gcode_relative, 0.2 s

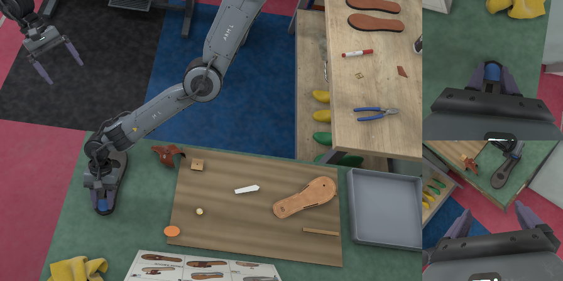R 472 -54 256, -7 62 -78, 100 4 -6, 94. L 600 284 37, 39 42 -82, 73 -68 0, 37. Base. Camera 607 686 1119, -35 -30 -89, -76 64 8

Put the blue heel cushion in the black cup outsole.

T2 G91 G1 X0.3 Y-0.4 Z-2.0 A0.0 B0.0 C0.0 S0.2
